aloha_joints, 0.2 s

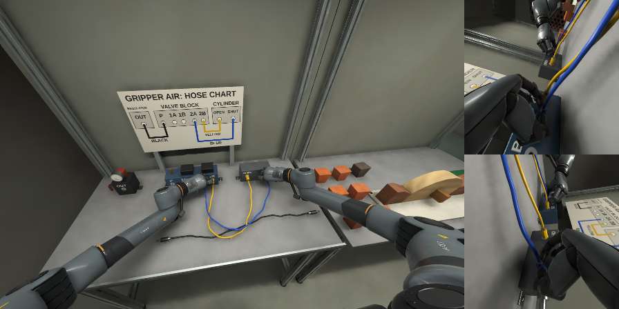R joints 26 60 -54 75 -17 22 24, 655 -282 45, 72 1 -69, 17 97 19, 3, tips 17 31 108, 25 57 109, 6 45 64, -14 43 56. L joints 33 35 -59 73 -9 12 21, 663 30 44, 68 -27 -69, -12 88 -46, 3, tips 17 -31 107, 25 -56 109, 6 -45 64, -14 -43 56. Torso joints 736. Base. Camera 131 -15 652, 76 -13 -63, -17 -99 0
[0.577, 0.615, -1.025, 1.266, -0.163, 0.205, 0.368, 0.04, 0.017, -0.031, 0.107, 0.025, -0.056, 0.109, 0.006, -0.045, 0.064, -0.014, -0.043, 0.056, 0.454, 1.048, -0.937, 1.301, -0.298, 0.377, 0.423, 0.04, 0.017, 0.031, 0.108, 0.025, 0.057, 0.109, 0.006, 0.045, 0.064, -0.014, 0.043, 0.056, 0.736, 0.000, 0.000, 0.000]

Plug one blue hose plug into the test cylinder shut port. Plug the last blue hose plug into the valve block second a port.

[0.565, 0.630, -1.021, 1.304, -0.171, 0.185, 0.371, 0.00, 0.020, -0.054, 0.095, 0.023, -0.035, 0.093, 0.006, -0.045, 0.064, -0.013, -0.043, 0.056, 0.434, 1.063, -0.924, 1.331, -0.300, 0.365, 0.420, 0.00, 0.021, 0.055, 0.094, 0.023, 0.036, 0.093, 0.006, 0.045, 0.064, -0.014, 0.043, 0.056, 0.736, 0.000, 0.000, 0.000]
